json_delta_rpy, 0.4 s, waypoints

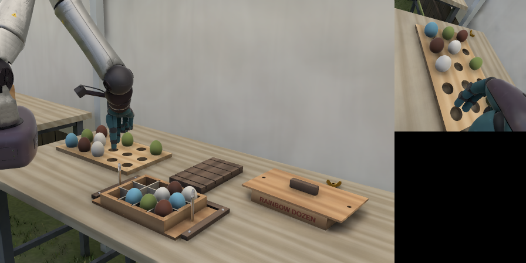R 373 172 115, -3 0 -100, 24 97 -1, 51, tips 15 14 124, 24 79 125, 7 80 125, -10 40 66, -21 39 59. Base. Camera 153 -1003 515, 37 88 -29, 93 -37 3

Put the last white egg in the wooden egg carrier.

{"arm": {"position": {"x": -24.5, "y": 167.2, "z": -16.9}, "rotation": {"roll": 0.0, "pitch": -1.7, "yaw": 0.0}, "thumb": {"thumb_x": 0.1, "thumb_y": -0.6, "thumb_z": 0.0}, "index": {"index_x": 0.0, "index_y": 0.2, "index_z": 0.0}, "middle": {"middle_x": 0.0, "middle_y": 0.1, "middle_z": 0.0}, "ring": {"ring_x": 0.0, "ring_y": 0.0, "ring_z": 0.1}, "little": {"little_x": 0.2, "little_y": 0.0, "little_z": 0.0}}}
